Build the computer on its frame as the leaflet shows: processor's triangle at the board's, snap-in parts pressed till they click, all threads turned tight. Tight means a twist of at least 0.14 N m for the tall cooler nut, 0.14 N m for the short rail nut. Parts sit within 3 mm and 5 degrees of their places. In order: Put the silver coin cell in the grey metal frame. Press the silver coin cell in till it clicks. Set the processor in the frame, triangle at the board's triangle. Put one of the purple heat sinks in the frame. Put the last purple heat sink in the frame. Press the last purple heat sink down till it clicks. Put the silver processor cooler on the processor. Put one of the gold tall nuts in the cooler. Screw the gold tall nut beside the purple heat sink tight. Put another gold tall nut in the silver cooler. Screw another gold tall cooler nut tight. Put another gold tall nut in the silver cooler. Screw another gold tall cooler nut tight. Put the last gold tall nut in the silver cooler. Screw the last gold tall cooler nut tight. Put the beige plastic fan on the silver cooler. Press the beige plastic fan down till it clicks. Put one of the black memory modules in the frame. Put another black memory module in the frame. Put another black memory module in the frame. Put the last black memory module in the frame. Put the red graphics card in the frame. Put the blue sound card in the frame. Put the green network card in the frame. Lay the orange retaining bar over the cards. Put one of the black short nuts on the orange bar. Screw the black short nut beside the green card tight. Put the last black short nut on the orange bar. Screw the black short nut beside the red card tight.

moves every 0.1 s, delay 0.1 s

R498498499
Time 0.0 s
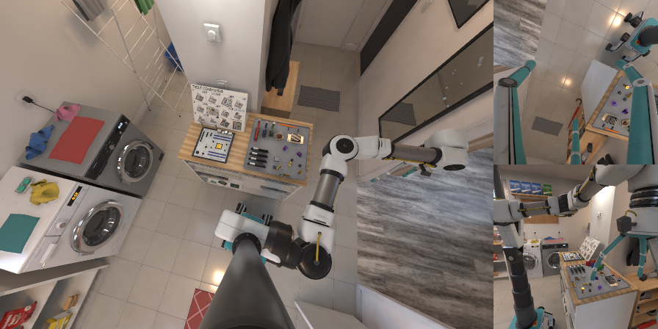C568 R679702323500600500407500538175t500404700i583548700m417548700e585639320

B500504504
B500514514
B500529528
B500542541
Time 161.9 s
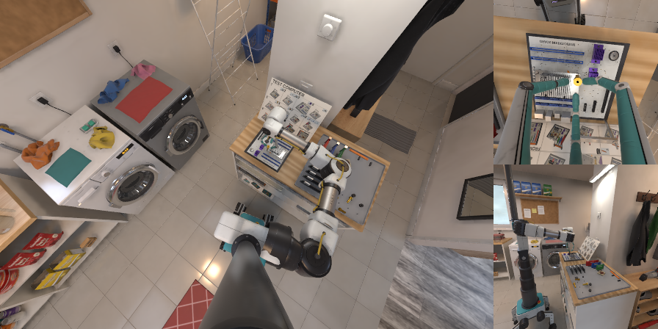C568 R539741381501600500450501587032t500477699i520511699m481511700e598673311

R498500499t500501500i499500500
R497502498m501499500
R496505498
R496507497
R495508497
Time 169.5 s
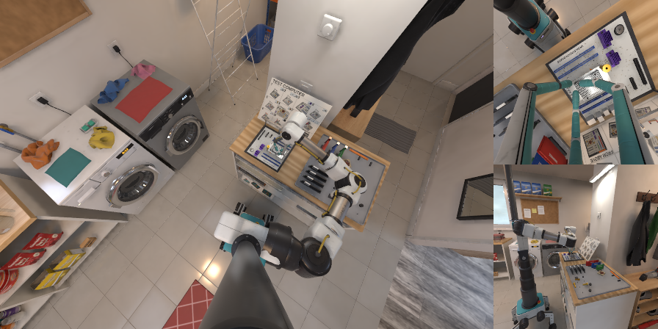C568 R555736364488599495508507599016t500485699i513507699m488507699e617678294

R558506454498480513500
R558506455499480513500
R558506455499480513500
R558506455500480514500
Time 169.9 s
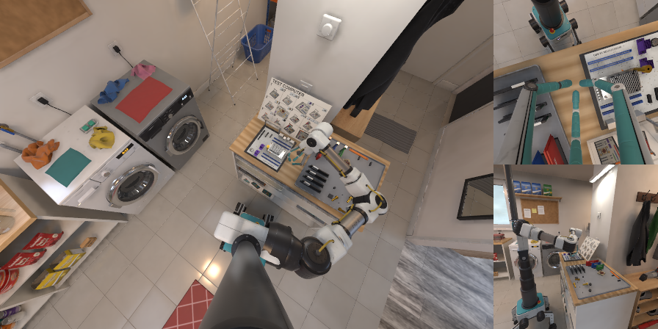C568 R575738348474596488482508598018t500484700i513508699m487508700e631678274

R558506454500481514500
R558507454501481515500
R558507454502481515500e514492456
R558507455503481515500e511491461
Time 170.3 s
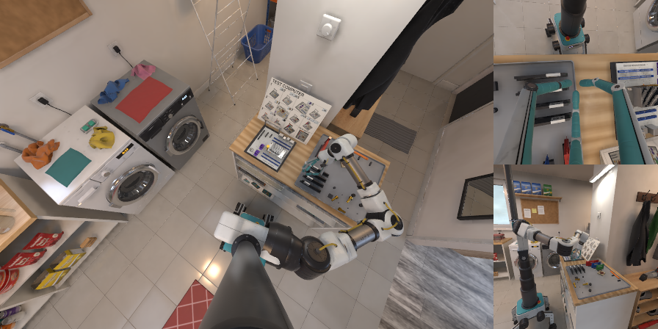C568 R594741332461590481459502591018t500484700i513508700m487508700e638677255

R559506454504482515500
R558507454504482516500
R558507454505482516500
R557508455506482517500
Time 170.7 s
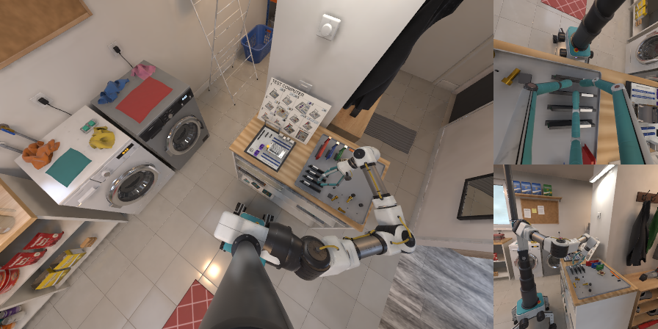C568 R614743316449583475441488580018t500484700i513508700m487508700e641675242

R554510457506483517500
R546514463505486514500
R536519471504490509500
R521522482502494504500
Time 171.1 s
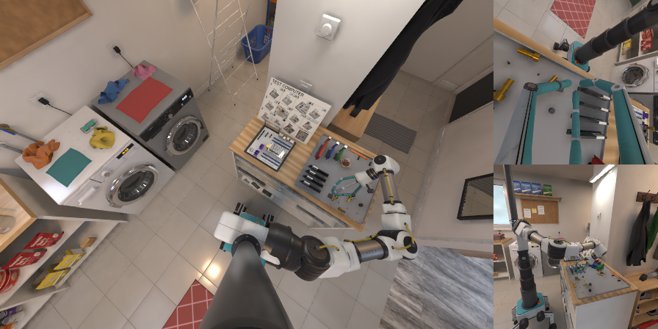C568 R633747300438573470431469566018t500484700i513508700m487508700e641676238

R509522491
R501516497500499500500
hold
hold
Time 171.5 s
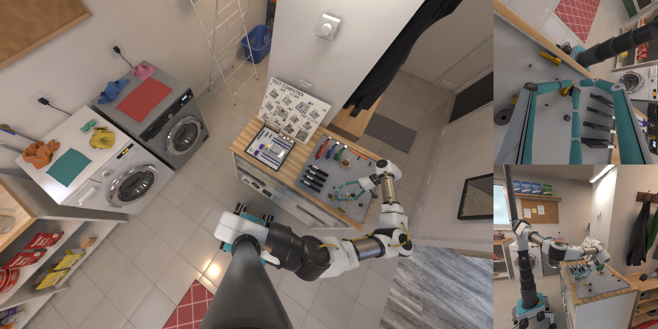C568 R638754296437571468430465562018t500484700i513508700m487508700e640679240

hold
hold
R498487499
R498475500500501499500t500498500i502501500m498501500
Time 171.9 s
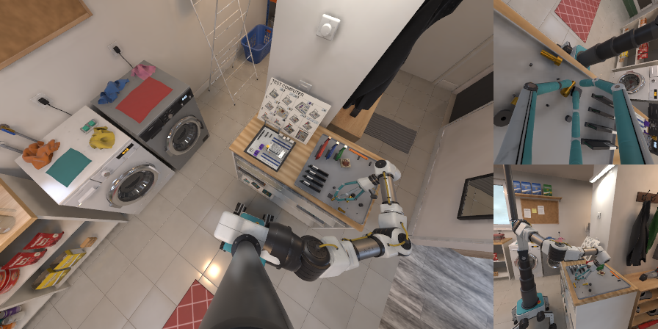C568 R638755296437571468429465562018t500484700i513508700m487508700e640679240

R500468503498506494500t500492500i507504500m493504500e505484492
R502469506495512487500t500487500i511506500m488506500e506481490
R503476507492522479500t500484500i514508500m486508500
R501484507491530473500t500488500i511506500m489506500
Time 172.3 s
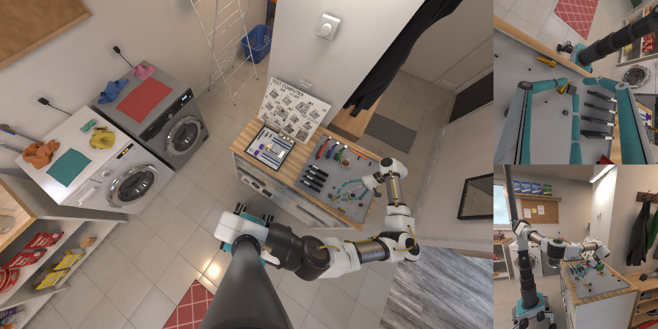C568 R639745297441576471432474569040t500473700i523513700m477513700e642674237

R501489506492537470500
R500491506493540470500
R501493507496542472500
R501495507498543473500
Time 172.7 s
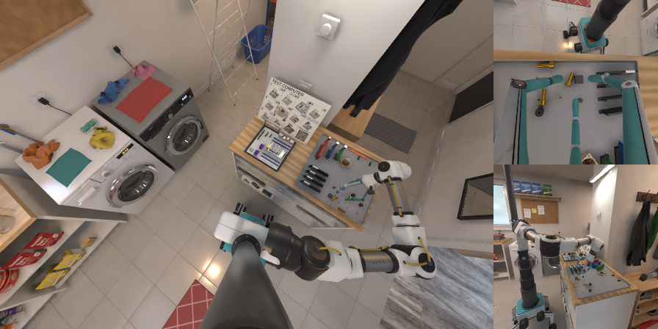C568 R642743301462591484464502593059t500464700i531518700m469518700e643667226

R501496507501544475500
R500497506504545476500
R500499506507545478500
R499501505509543481500
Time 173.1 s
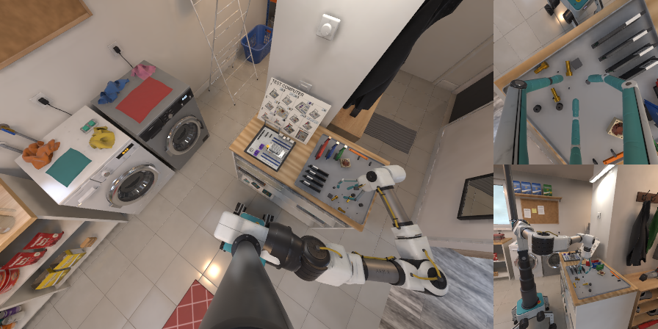C568 R644743304487599498518504598059t500464700i531518700m469518700e643662216

R500506506509535486500
R501512507508524491500
R502518506505513495500
R501520503
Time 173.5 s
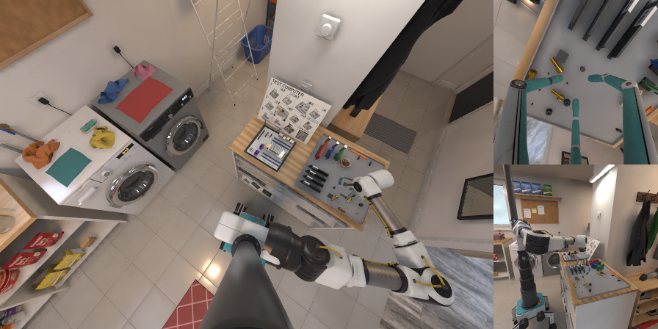C568 R647746308506599509554489584059t500464700i531518700m469518700e642660210

R500514501
R499506499
hold
hold
